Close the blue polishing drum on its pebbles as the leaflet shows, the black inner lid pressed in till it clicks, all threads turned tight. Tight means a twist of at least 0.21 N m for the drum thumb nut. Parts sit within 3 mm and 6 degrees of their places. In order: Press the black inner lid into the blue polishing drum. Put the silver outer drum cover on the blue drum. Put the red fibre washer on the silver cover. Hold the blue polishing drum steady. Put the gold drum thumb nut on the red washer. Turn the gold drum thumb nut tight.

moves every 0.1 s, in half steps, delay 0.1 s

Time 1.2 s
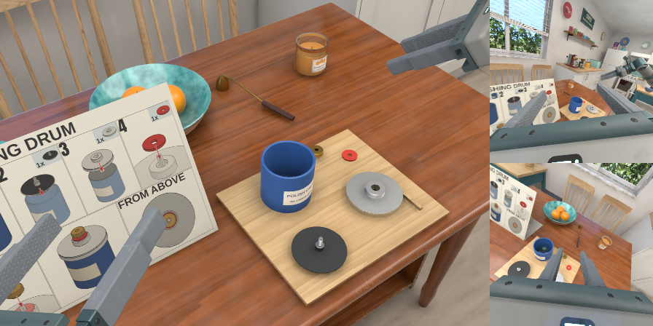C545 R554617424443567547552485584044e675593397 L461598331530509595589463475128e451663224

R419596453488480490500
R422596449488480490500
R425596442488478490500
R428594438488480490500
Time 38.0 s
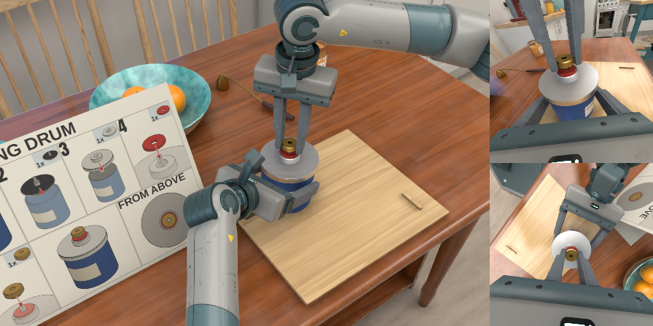C545 R517658420500600500415500552028e600606422 L519679423552547571581500441103e491662292

R500502498500630500500
R502502498500630500500
R502502498500632500500
R502502498500632500500
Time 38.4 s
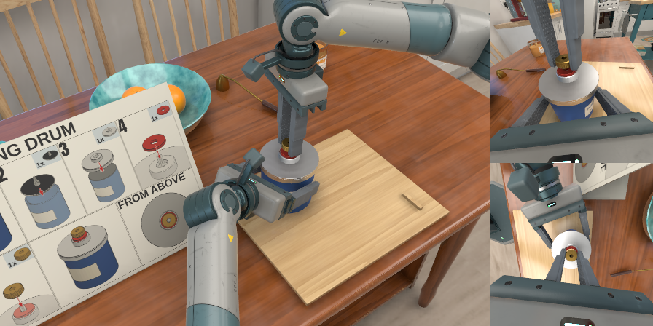C545 R517658420500600500474500597028e600606422 L519679423552547571581500441103e491662291

R500502498500632500500
R500502498500630500500
R500502498500630500500
R500502498500630500500
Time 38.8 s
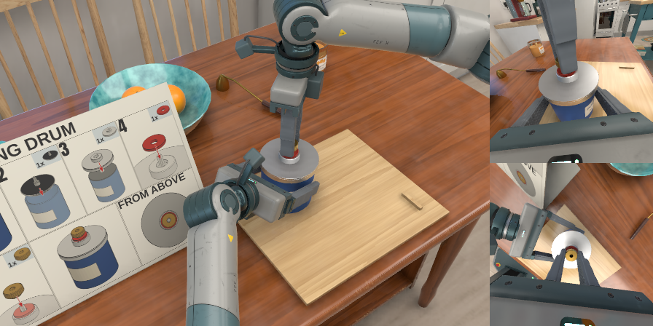C545 R517658420500600500549500587028e600607422 L519679423552547571581500441103e491662291

R500502498500632500500
R502502498500632500500e500502500
R502502498500632500500
R502502498500630500500
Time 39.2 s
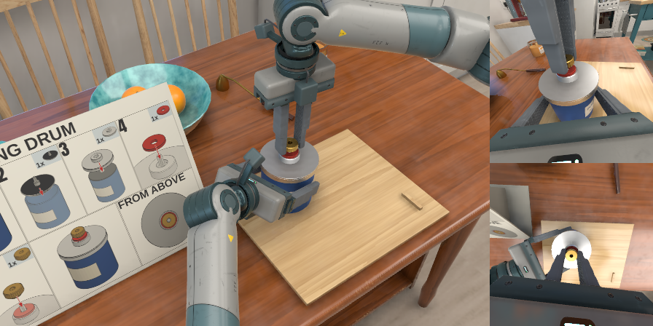C545 R517658420500600500596500529028e600607422 L519679423552547571581500441103e491662292

R500502498500630500500
R500502498500632500500
R500502498500632500500
R500502498500632500500
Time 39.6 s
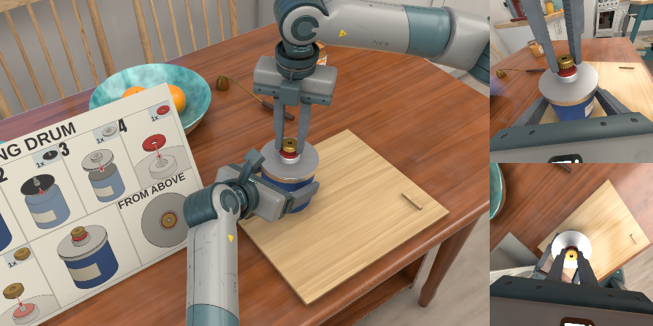C545 R517658420500600500589500454028e600608422 L519679423552547571581500441103e491662292

R500502498500630500500e500498500
R500502498500624500500
R502502498500588500500
R502502498500548500500
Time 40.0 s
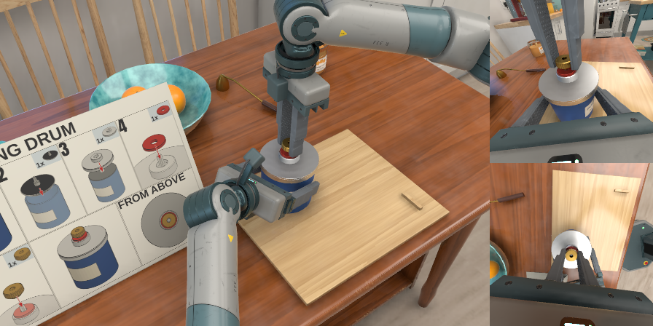C545 R517658420500600500538500407028e600607422 L519679423552547571581500441103e491662292

hold
hold
hold
R500502498502500500510
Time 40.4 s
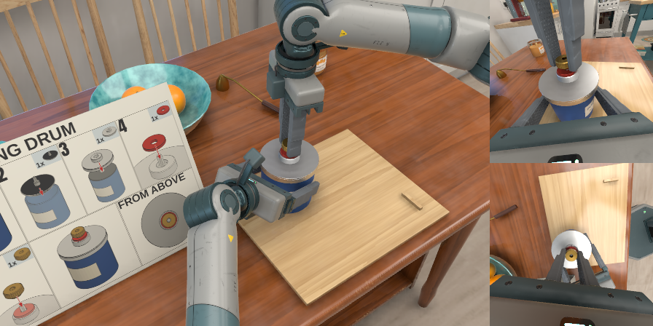C545 R517658420500600500531500405028e600607422 L519679423552547571581500441103e491662291

hold
hold
R502496498500500500500
R502496498500494500500
R502496498500456500500
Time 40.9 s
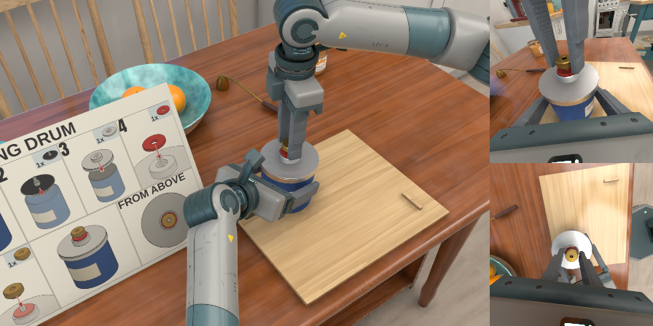C545 R517659421500600500531500405038e600608422 L519679423552547571581500441103e491662291

R500498498500414500500
R500498498500382500500
R500498498500372500500
R501496496500370500500
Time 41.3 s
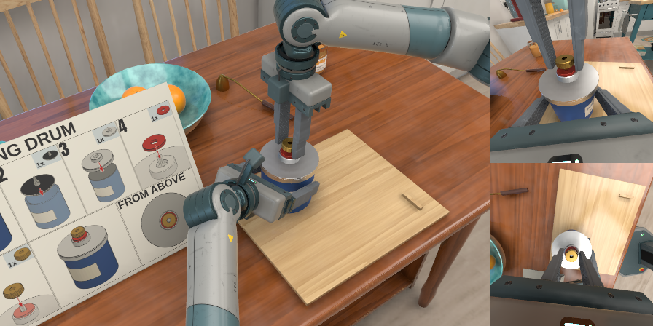C545 R517659421500600500572500431038e600608422 L519679423552547571581500441103e491662291

R501496496500368500500
R502498498500368500500
R500498498500368500500
R500498498502368500500
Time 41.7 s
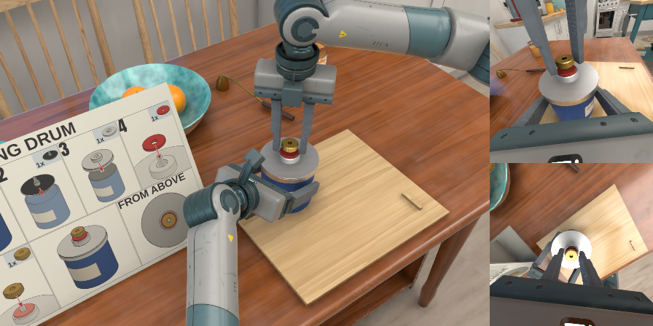C545 R517659421500600500600500502038e600608422 L519679423552547571581500441103e491662291

R500498498502368500500e498494500
R502498498500368500500
R502496498500368500500
R500496498500368500500
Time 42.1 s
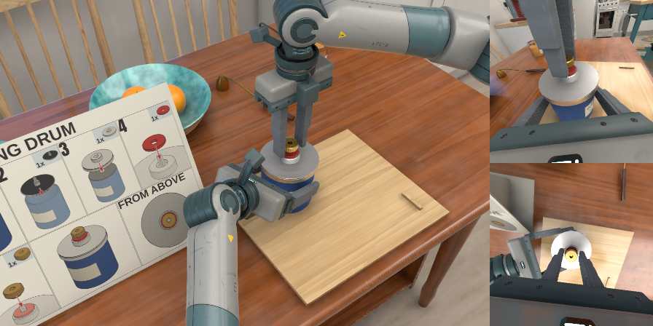C545 R517659421500600500570500572038e600607422 L519679423552547571581500441103e491662291

R499496496500368500500
R499498496500370500500
R499498496500370500500
R500498498500368500500
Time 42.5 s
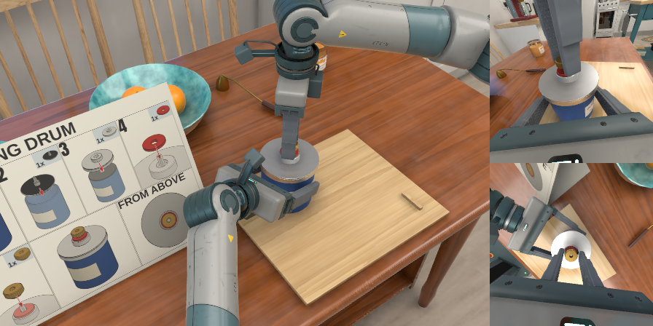C545 R517659420500600500499500600038e600607422 L519679423552547571581500441103e491662291

R502498498500368500500e500498500
R502498498500368500500
R502498498500368500500
R500498498500368500500
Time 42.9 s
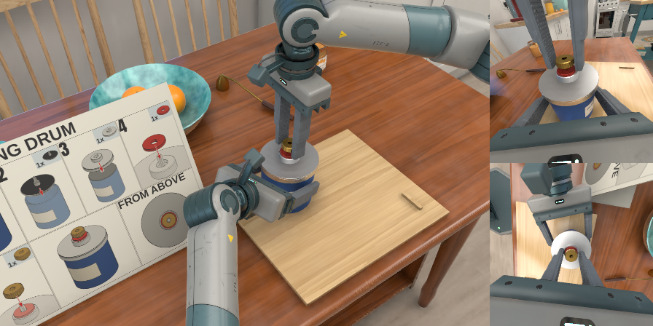C545 R517659421500600500429500570038e600606422 L519679423552547571581500441103e491662291

R500498498500368498500
R500496498500368500500
R501496496500368500500e498492500
R502496498500368500500
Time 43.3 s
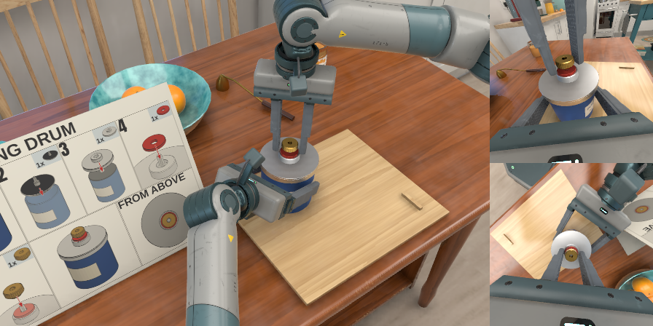C545 R516659421500600500400500499038e600606422 L519679423552547571581500441103e491662291

R502498498502368500500
R500498498500368500500
R499498496500368500500
R499498496500370500500
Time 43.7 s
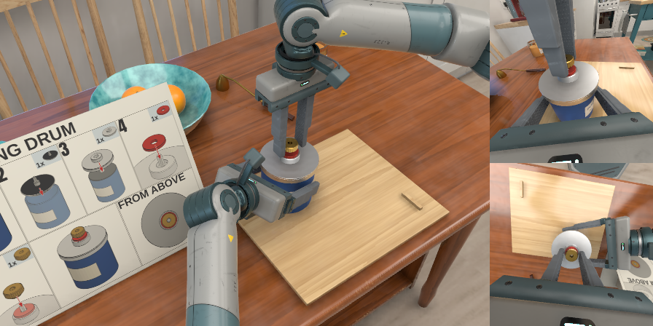C545 R517659421500600500430500429038e601606422 L519679423552547571581500441103e491662291

R501498496502376500500
R502498498502412500500
hold
R500496498500486500500
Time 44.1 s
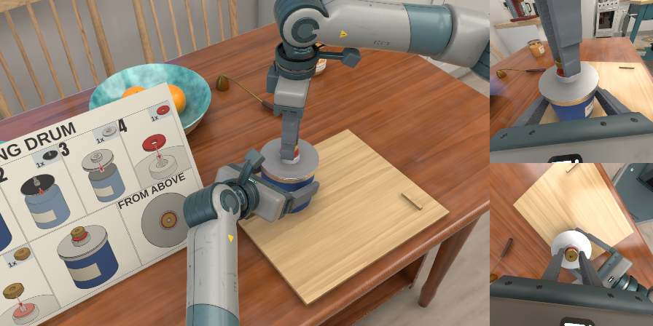C545 R517659420500600500487500401038e601606422 L519679423552547571581500441103e491662291

R500496498500498500462
hold
hold
hold
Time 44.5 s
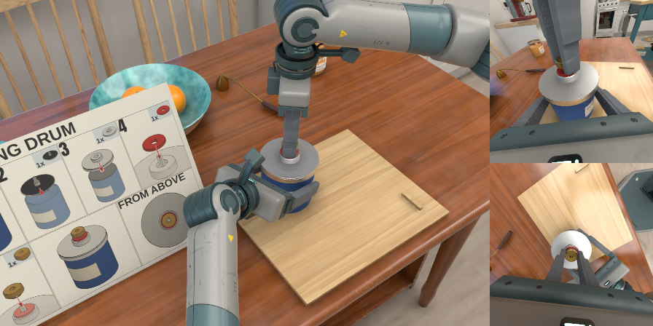C545 R517659420500600500490500400029e600606422 L519679423552547571581500441103e491662291

R500498498500508500500
R500498498500546500500
R500498498500590500500
R500498498500624500500e498496500
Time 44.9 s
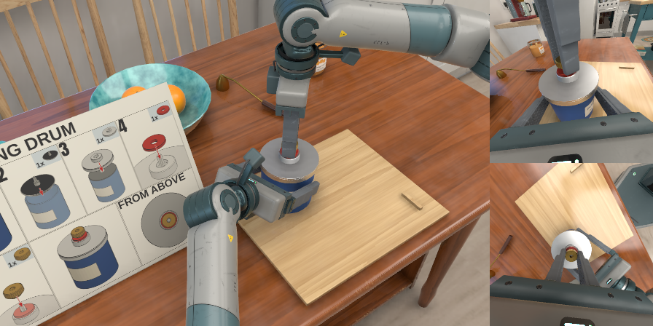C545 R517659420500600500469500405029e600606422 L519679423552547571581500441103e491662291

R500498498500638500500
R500498498500640500500
R502498498500642500500
R502498498500640500500
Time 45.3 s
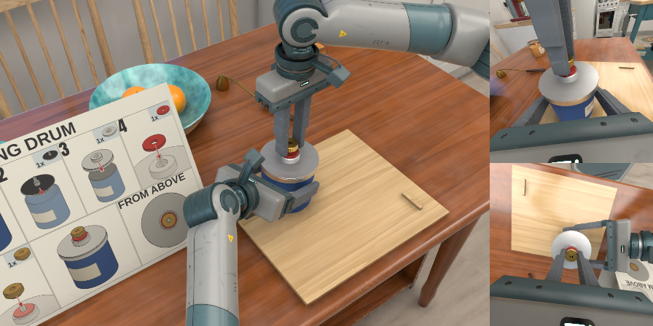C545 R517659420500600500409500458029e600606422 L519679423552547571581500441103e491663292

R502496498500642500500
R500496498500640500500
R500496498500642500500
R500496498500640500500
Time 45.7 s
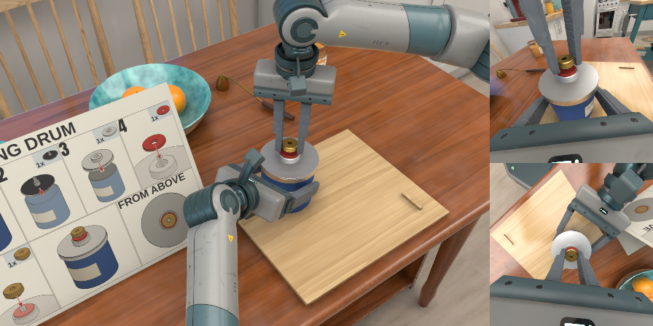C545 R517659420500600500408500539029e600606422 L519679423552547571581500441103e491663291

R500496498502642500500
R500496498502640500500e500496500
R502496498502642500500
R502496498500640502500
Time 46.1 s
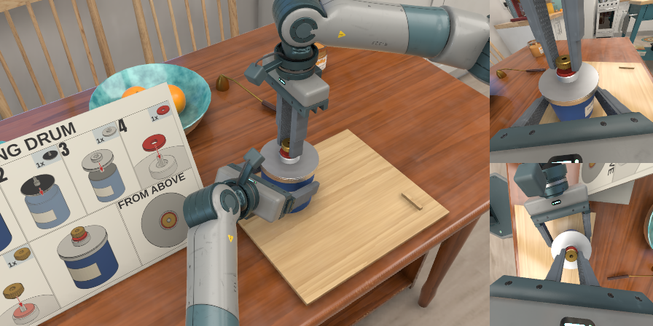C545 R517659420500600500467500594029e600606422 L519679423552547571581500441103e491663291

R502496498500642502500
R500496498500640500500
R500496498502642500500
R500496498502640500500
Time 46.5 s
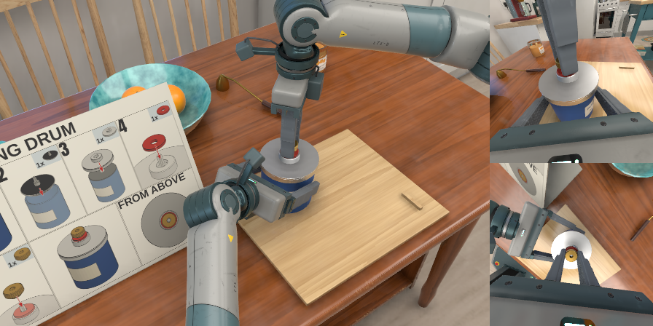C545 R517659421500600500548500588029e600607422 L519679424552547571581500441103e491663291

R500496498502642500500
R502496498500640500500
R502496498500642500500e498500500
R502496498500640500500
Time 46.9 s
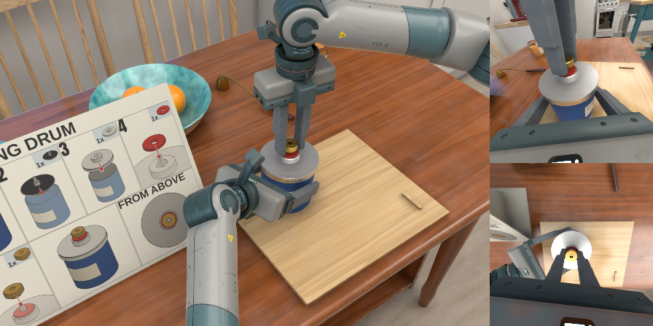C545 R517659421500600500597500523029e600608422 L519679424552547571581500441103e491663291

R502496498500640500500
R500496498500640500500
R500496498500642500500
R500496498500642500500
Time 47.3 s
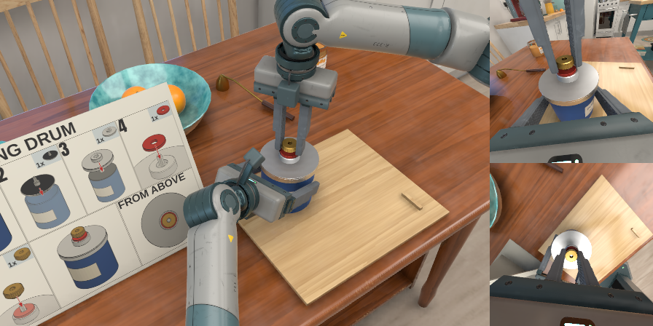C545 R517659421500600500583500444029e600608422 L519679424552547571581500441103e491663292

R500496498500634500500
R500496498500594500500e498494500
R500496498500550500500
hold
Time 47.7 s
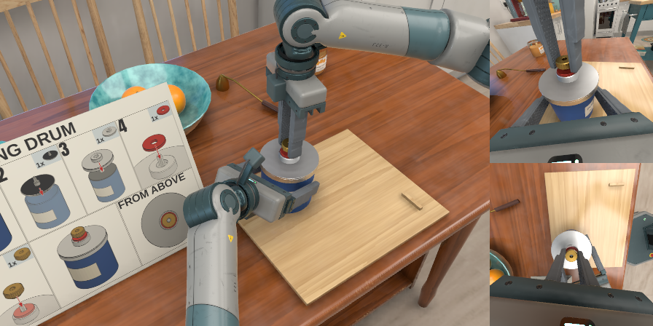C545 R517659421500600500535500406029e600608422 L519679424552547571581500441103e491663292

hold
hold
R502496498500500500510
R502496498500500500509
hold
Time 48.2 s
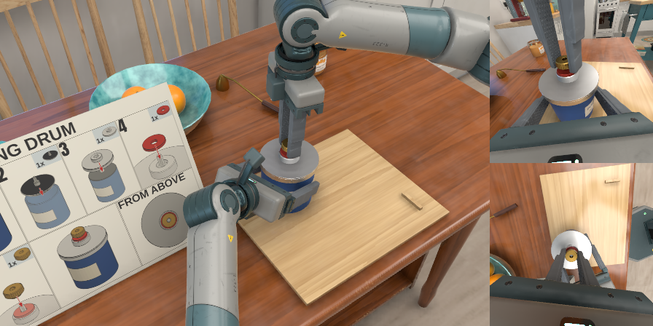C545 R517659421500600500533500406039e600607422 L519679424552547571581500441103e491663292

hold
R499496496500492500500
R499496496500456500500
R499496496500414500500
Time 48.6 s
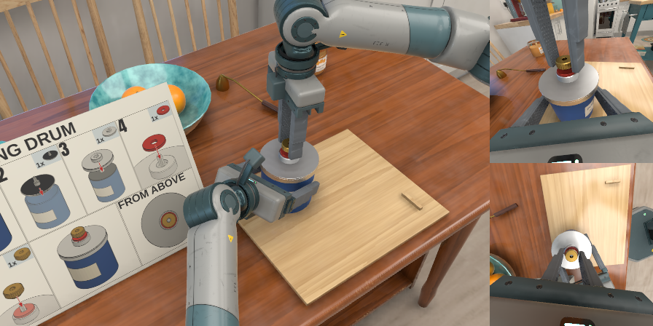C545 R517659421500600500539500408038e600607422 L519679423552547571581500441103e491663291

R500498498502384500500
R502498498502372500500
R502498498500370500500
R502498498500368500500
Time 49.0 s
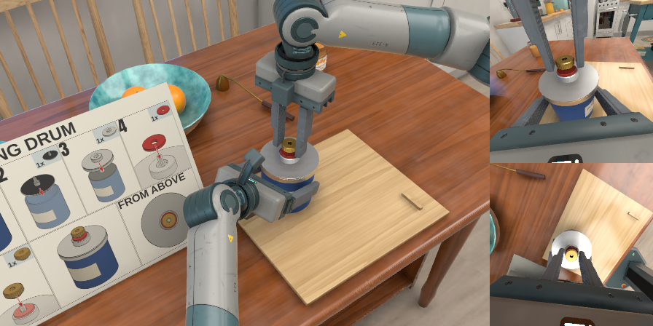C545 R517659421500600500590500456038e600607422 L519679423552547571581500441103e491663292

R500498498500368500500
R500498498500368500500
R499498496500368500500
R501498496500368500500e500494500
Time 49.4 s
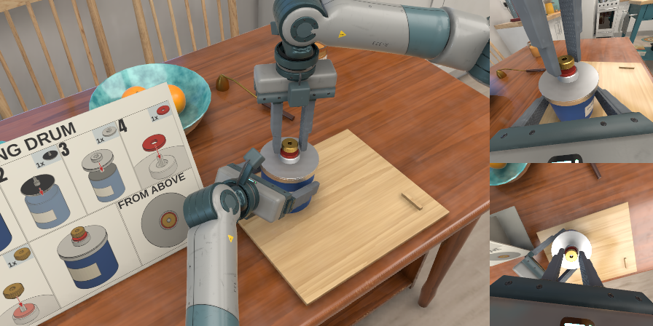C545 R516659421500600500595500532038e600608422 L519679423552547571581500441103e491663291

R501498496500370500500
R502496498500370500500
R500498498500370500500
R500498498500368500500
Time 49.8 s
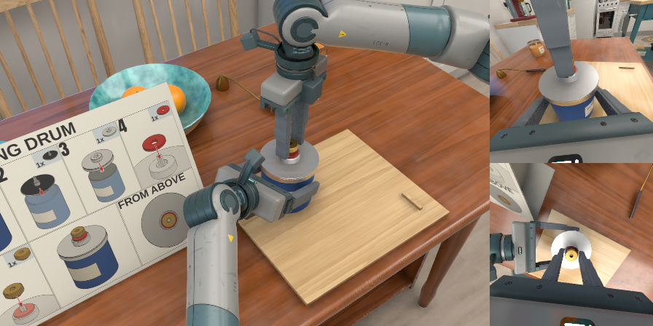C545 R517659420500600500545500589038e600607422 L519679423552547571581500441103e491662291

R500498498500368500500
R502496498500368500500
R502496498500368500500
R502498498500368500500
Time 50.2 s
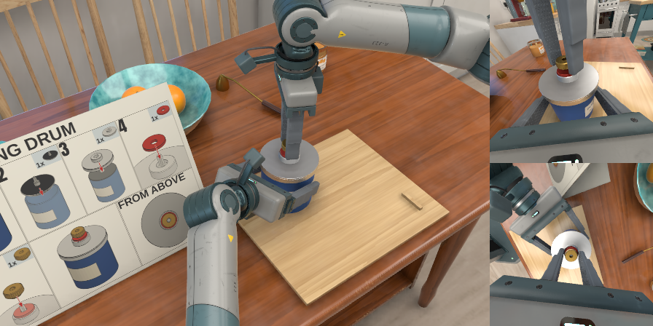C545 R517659421500600500469500595038e600607422 L519679423552547571581500441103e491662291

R500498498500368500500e498494500
R500498498500370500500
R500496498500370500500
R501496496500370500500
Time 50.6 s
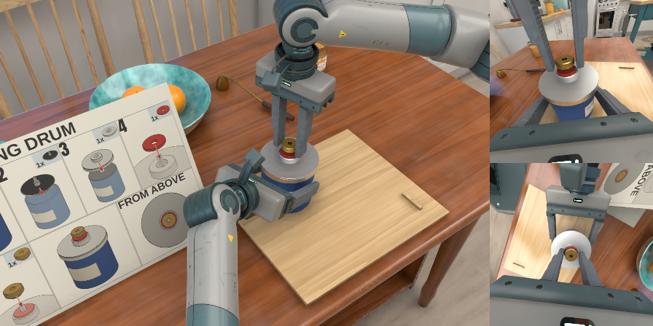C545 R517659421500600500411500546038e600606422 L519679423552547571581500441103e491662291

R499496496500368500500
R499498496500368500500
R500498498500368500500
R502498498500368500500
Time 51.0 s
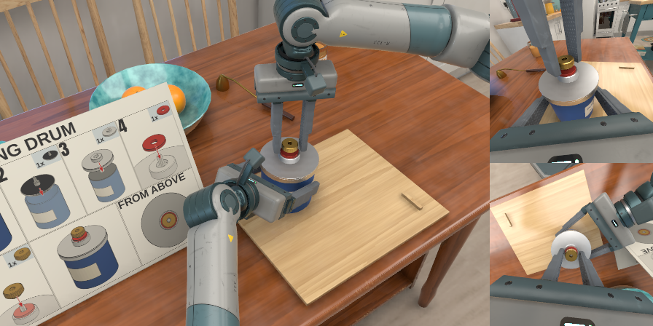C545 R516659420500600500405500470038e600606422 L519679423552547571581500441103e491662291

R502498498500368500500
R502498498500368500500e498494500
R500498498502370500500
R500496498502376500500
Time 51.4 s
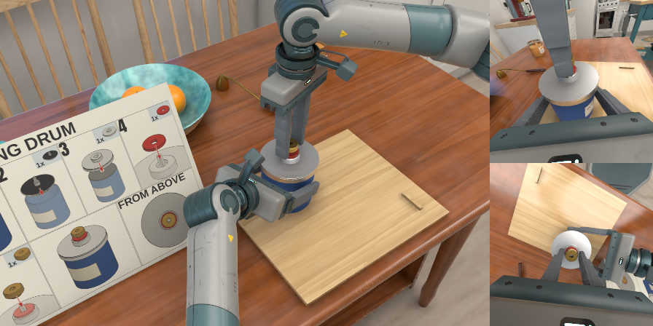C545 R517659421500600500454500411038e601605422 L519679423552547571581500441103e491662291

R499496496502412500500
R501498496
R502498498500486500500
R502498498500498500462
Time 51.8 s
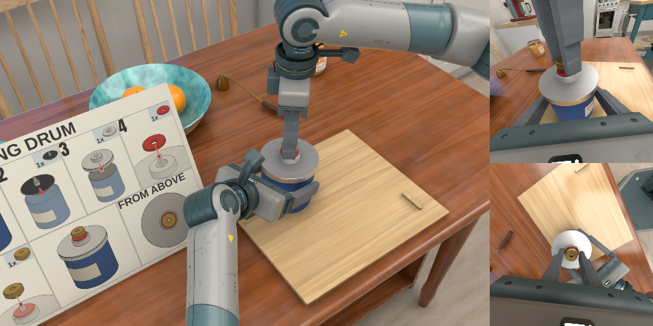C545 R517659421500600500491500400038e601605422 L519679423552547571581500441103e491662291

hold
hold
hold
R500498498500508500500
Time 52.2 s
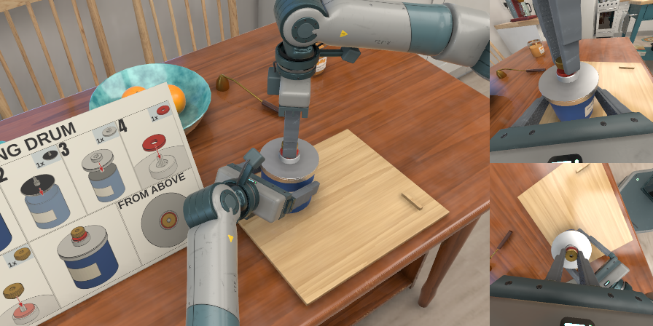C545 R517659420500600500491500400029e601605422 L519679423552547571581500441103e491662291

R500498498500546500500
R500498498500590500500
R500498498500626500500
R500498498500638500500
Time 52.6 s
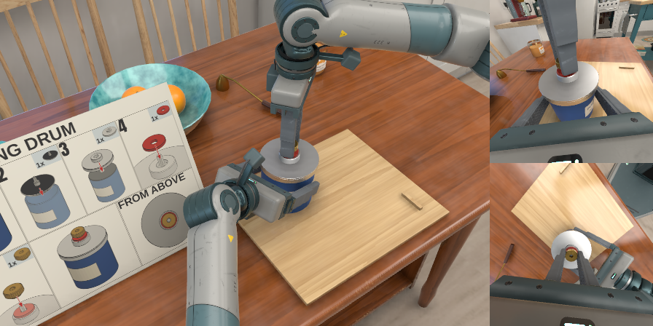C545 R517659420500600500451500413029e600606422 L519679423552547571581500441103e491662291

R500498498500640500500
R500498498500640500500e500498500
R500498498500640500500
R500498498500642500500
